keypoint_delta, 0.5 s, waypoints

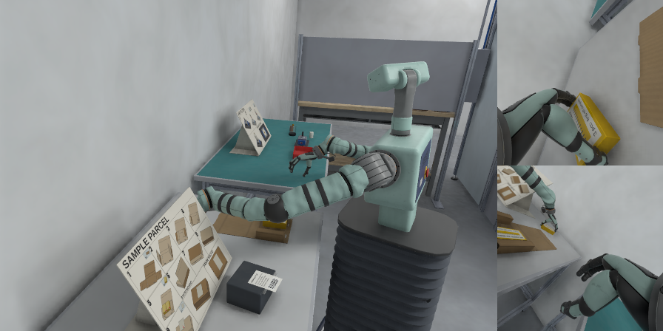R 244 652 1496, -34 94 -10, -94 -34 -3, 50, tips 13 8 104, 18 71 105, 3 71 105. L -216 769 1195, -18 98 -6, 64 7 -76, 81, tips 13 11 102, 17 -91 102, 3 -90 105. Base. Camera 787, 1 38 92, 100 -2 0

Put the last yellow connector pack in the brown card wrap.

R500500500495499500503502500t500500500i500500500m500499500 L532449512497499506500499493t501470503i499517504m500515501 B500500500
